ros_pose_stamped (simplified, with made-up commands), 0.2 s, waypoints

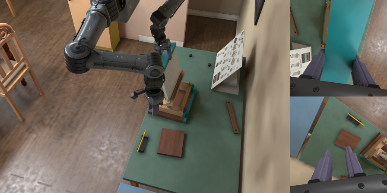R 329 -501 506, 0 0 -100, -67 74 0, 30. L 276 3 400, 25 -1 -97, -96 7 -25, 54. Base. Camera 520 -1227 1464, -20 63 -75, 96 27 -2
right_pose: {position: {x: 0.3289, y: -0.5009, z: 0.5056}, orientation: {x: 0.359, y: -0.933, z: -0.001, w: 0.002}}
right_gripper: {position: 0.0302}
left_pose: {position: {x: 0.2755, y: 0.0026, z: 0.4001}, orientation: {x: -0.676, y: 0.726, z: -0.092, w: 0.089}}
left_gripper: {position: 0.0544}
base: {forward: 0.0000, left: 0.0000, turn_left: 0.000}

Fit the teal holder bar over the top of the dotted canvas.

right_pose: {position: {x: 0.3289, y: -0.5009, z: 0.5054}, orientation: {x: 0.359, y: -0.933, z: -0.001, w: 0.002}}
left_pose: {position: {x: 0.2756, y: 0.0030, z: 0.4002}, orientation: {x: -0.676, y: 0.726, z: -0.092, w: 0.090}}
left_gripper: {position: 0.0694}
base: {forward: 0.0001, left: 0.0001, turn_left: 0.000}
